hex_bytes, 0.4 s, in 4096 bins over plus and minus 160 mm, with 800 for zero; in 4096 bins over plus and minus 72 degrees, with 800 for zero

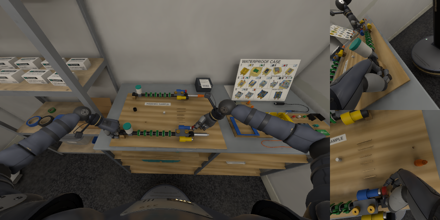R 166 564 338, -74 58 -33, 35 75 56, 6, tips 5 36 119, 15 69 124, 7 45 63, -10 43 56, -22 42 51. L -296 614 312, 0 100 0, -100 0 3, 0, tips 35 -65 102, 21 -42 64, 5 -41 64, -10 -37 59, -22 -37 55. Base. Head 2 50. Camera 631, 0 77 64, 100 0 0

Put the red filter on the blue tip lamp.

81A7E58318158027F1FFF80880D7F47FE7F07FB800800800800800800800800800800800800800800800FFF800800800800800800800800800800800800800800800800800800800800
